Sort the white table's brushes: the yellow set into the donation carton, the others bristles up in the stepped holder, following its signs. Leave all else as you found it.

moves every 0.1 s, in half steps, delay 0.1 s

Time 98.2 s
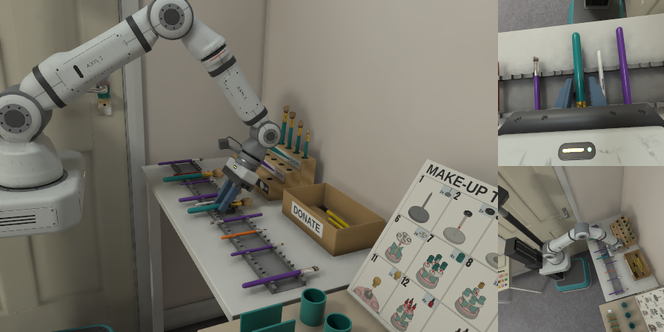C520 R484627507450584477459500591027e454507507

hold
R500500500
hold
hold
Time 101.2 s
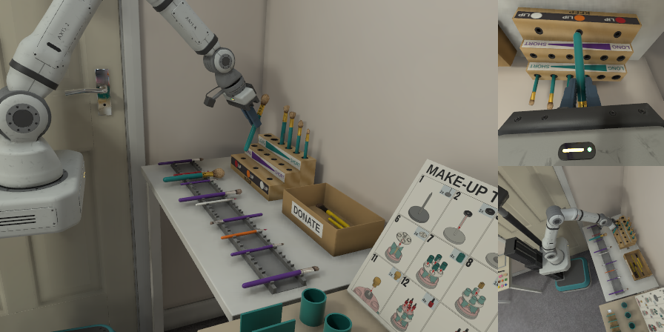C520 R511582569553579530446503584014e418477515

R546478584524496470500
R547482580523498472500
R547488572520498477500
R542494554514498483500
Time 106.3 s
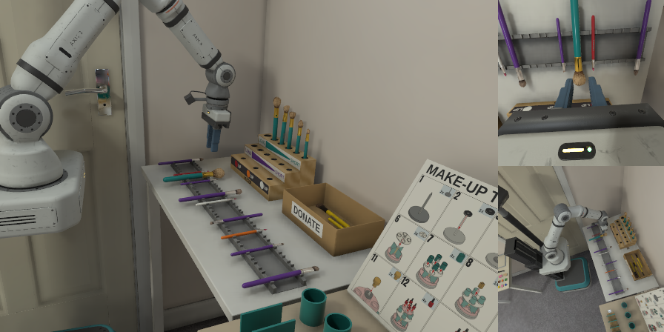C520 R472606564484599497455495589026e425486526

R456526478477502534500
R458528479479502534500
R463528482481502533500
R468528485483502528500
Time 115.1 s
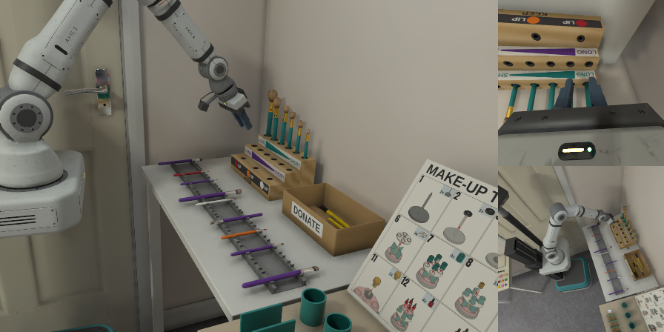C520 R498592582540587530443497582026e419480523

R453528454479506534500
R455528455479504534500
R458528456479504534500
R458526456479506534500
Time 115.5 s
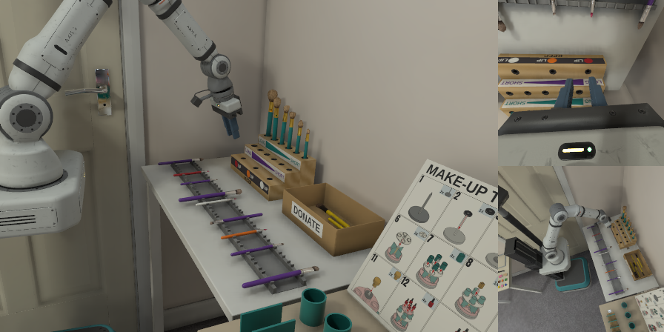C520 R489598573519597516447497585026e420481522

R458526458479506534500
R458528458479506534500
R461528462479504534500
R461528462479504534500
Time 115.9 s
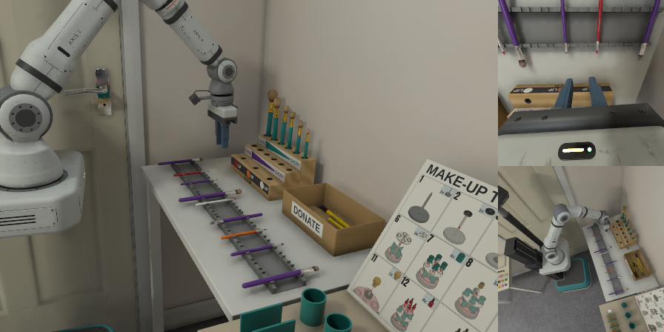C520 R480603564496600501451497587026e425485524

R464528463479506534500
R464530463481506533500
R466530464481506533500
R467530466481504533500
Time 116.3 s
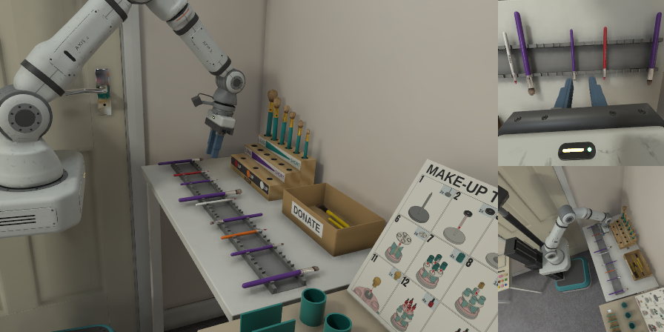C520 R473609557472595488455498589026e432491527

R470530471482504531500
R473530475483504528500
R480528481488504522500
R488526487492502515500
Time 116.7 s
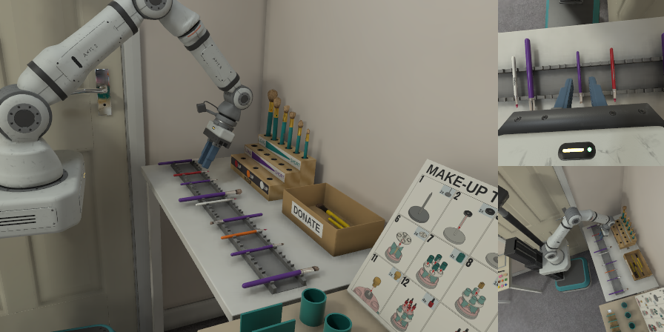C520 R468615552453586479458500591026e439500529

R494516494496500507500
hold
hold
hold
R502520499
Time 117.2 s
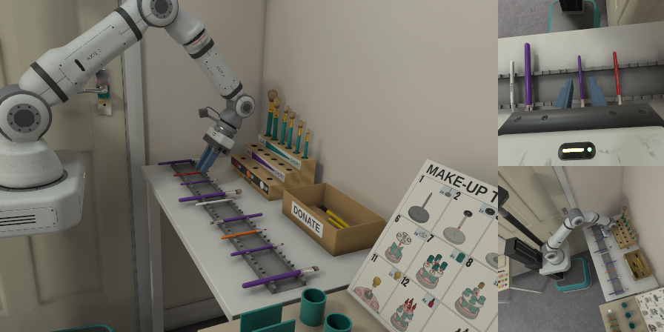C520 R467617551451584477458500591026e440502530

R502542501
R502552501
R501544502
R500526500
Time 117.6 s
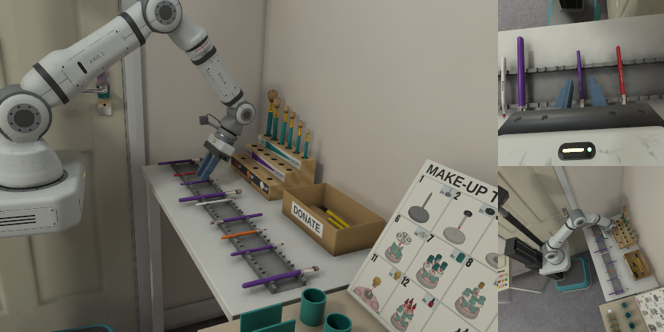C520 R467625551450584477458500591026e444508532

hold
hold
R500498500500500500474
hold
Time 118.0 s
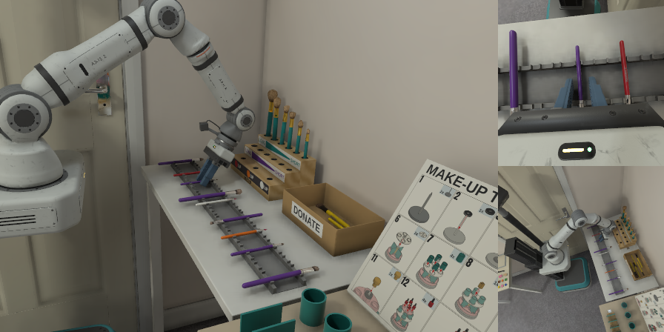C520 R467627551451584477458500591026e444509533

hold
hold
hold
hold
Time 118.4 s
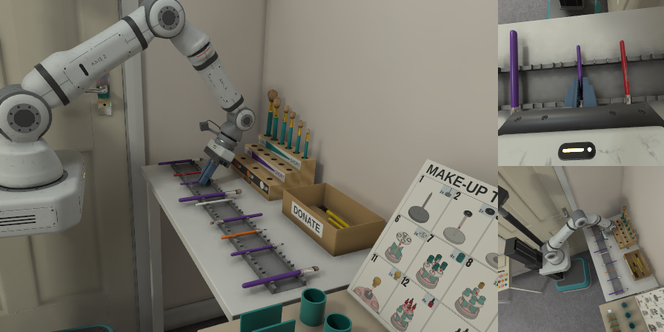C520 R467627551451584477458500591006e444509533

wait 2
R498478501
R500456500501500498500
R511434497505502490500
R523430493511504480500
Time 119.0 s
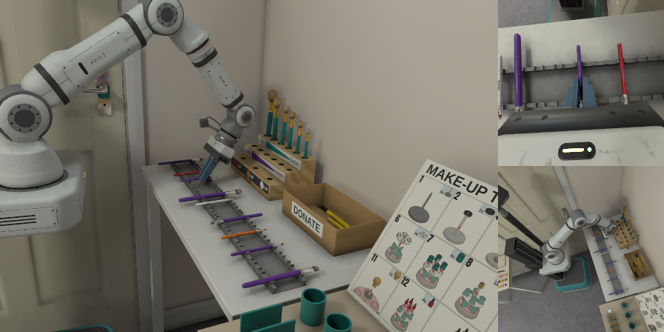C520 R467622551452585478458500591006e441503530

R535436491515504473500
R539448492517504468500
R545460490519504465500
R547464490518504463500
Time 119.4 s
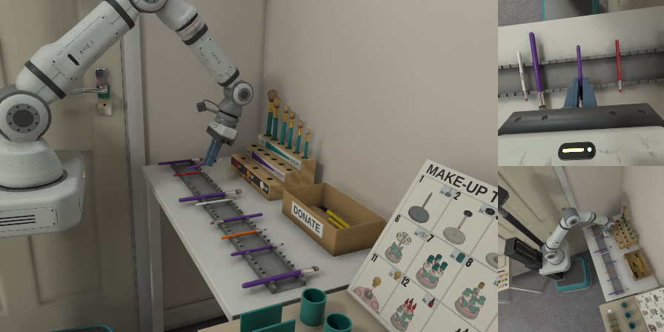C520 R475610549469594489461498592005e433490522

R547468490518504461500
R548470492518504461500
R549474489516504462500
R550474491516504464500
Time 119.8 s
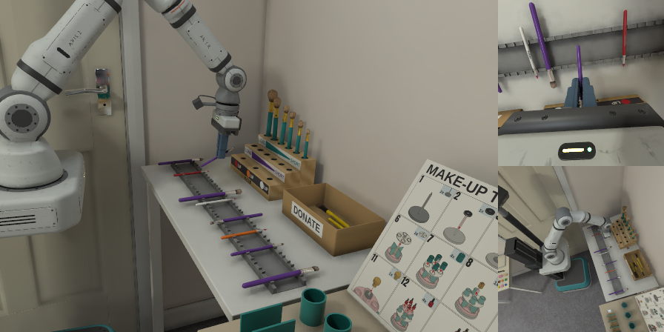C520 R485604547495600501463497593005e426481515

R552476491516504462500
R553476490516504462500
R555478489514504462500
R558478491514504462500
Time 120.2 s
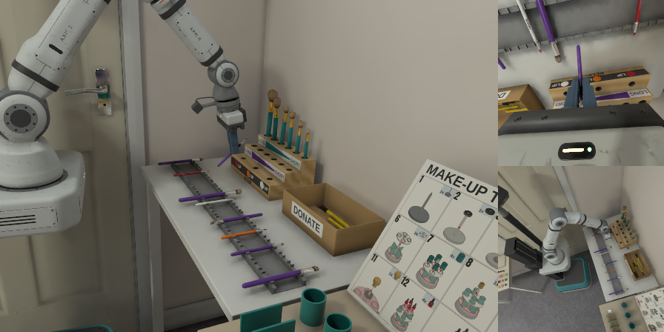C520 R495599545522597512465497593005e421477510

R560480490513502460500
R562480490513502460500
R564480491513502460500
R569482492513504460500
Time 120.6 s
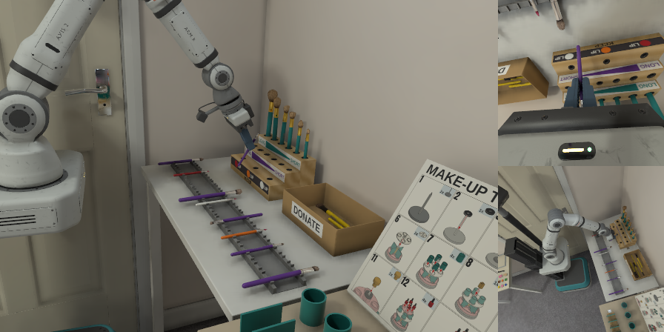C520 R508595543548586519466498594005e422477508

R571484493513504460500
R575486494511504461500
R577490498510502464500
R576494502509502466500
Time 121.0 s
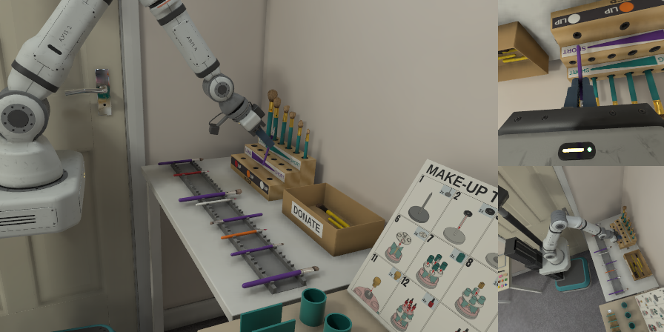C520 R523592542569568525467499595005e428481508

R566498505507502475500
R550502506506500484500
R529502506
hold
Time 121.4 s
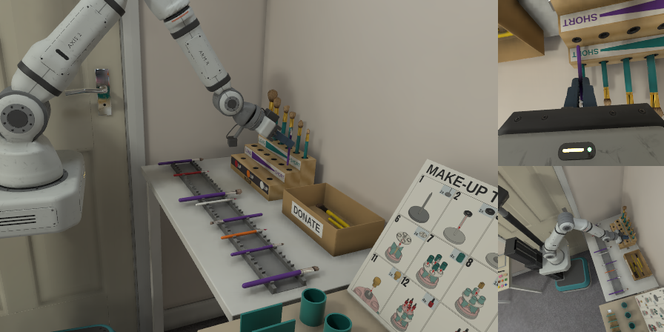C520 R535592543579555527468500595005e435487509

hold
hold
hold
hold
R498508499
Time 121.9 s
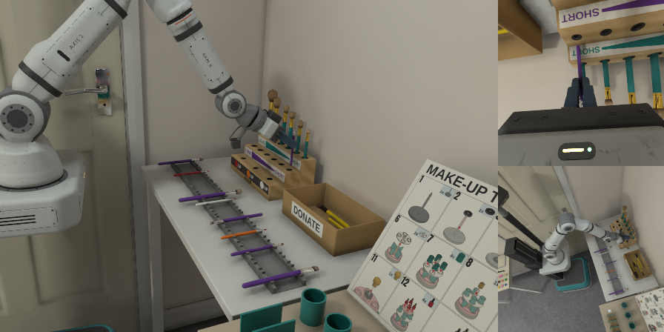C520 R536592543579555527468500595005e435487509

R496518499
R498526499
R498528499
R499532498
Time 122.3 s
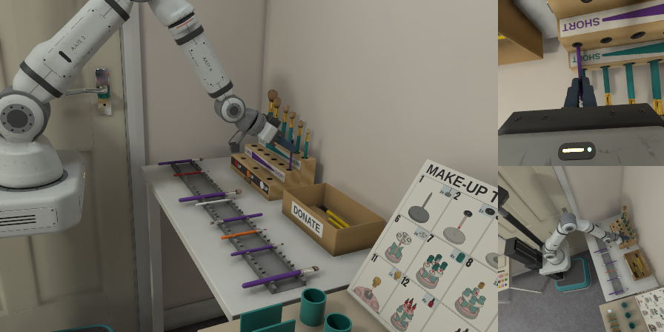C520 R535596542579555527468500595006e437489510

R500538500
R501540502
R500536500
R500524500
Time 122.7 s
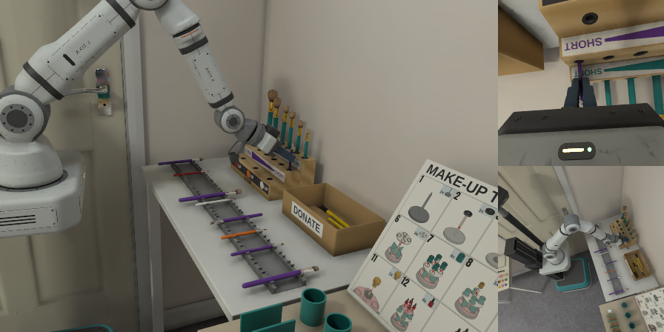C520 R535604543579555527468500595006e442494511

hold
hold
R500502500500500500521
hold
hold
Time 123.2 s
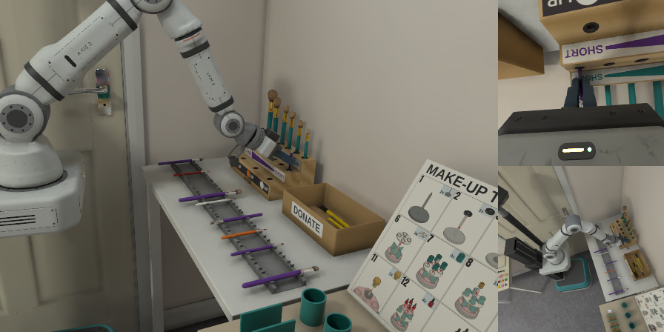C520 R535605542579554527468500595006e442494511

hold
hold
hold
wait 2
R484490494
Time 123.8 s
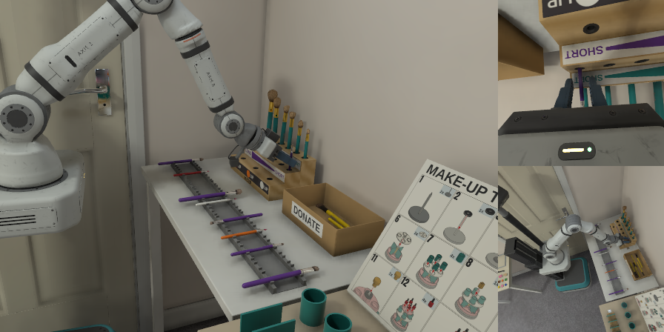C520 R535605542579555527468500595027e442494511

R466480485499500502500
R455480461491500511500
R455490441484500522500
R463500426480500529500
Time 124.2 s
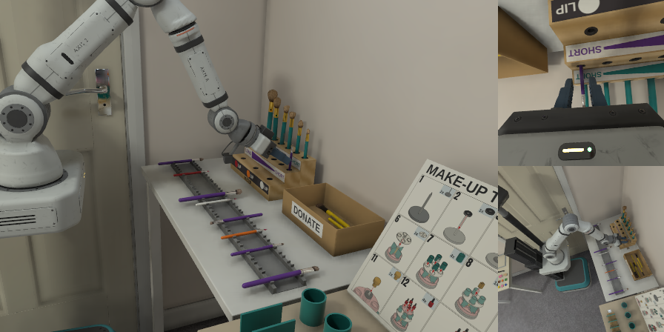C520 R528602537576560525468502595027e436487507

R469502419479500534500
R473504418477500534500
R478506419477500534500
R478510421478500536500
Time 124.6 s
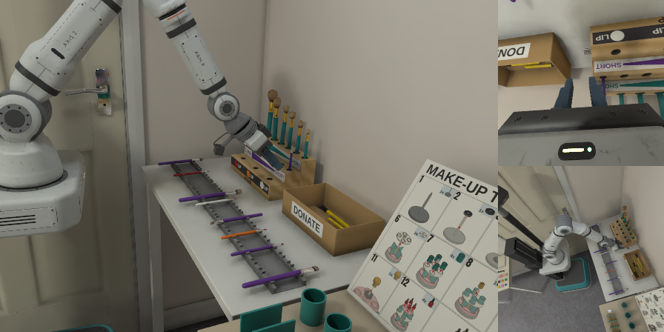C520 R522603521560578515466509594027e432482500

R482508420479500536500
R482510420479500536500
R484510419479500536500
R484512421482500537500
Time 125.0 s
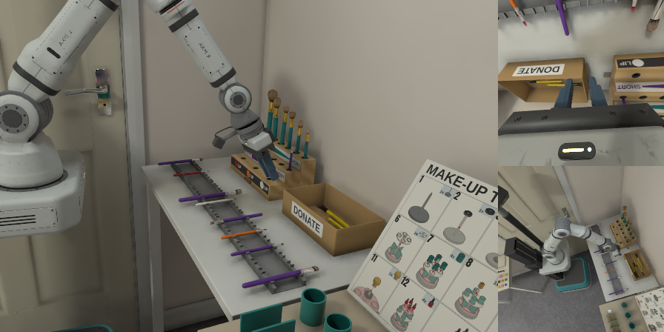C520 R518605505539592502463513592027e433483495

R486510425482500537500
R484512426482500537500
R486512427484500538500
R486512427487500540500
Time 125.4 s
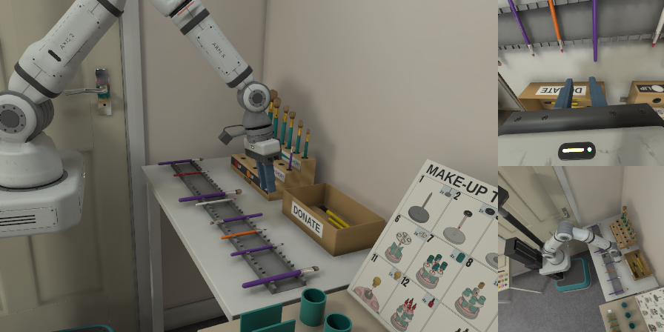C520 R514607490514599491459514590027e439487491

R487512429487500540500
R485514431486502538500
R487516431486502538500
R489518430489502539500
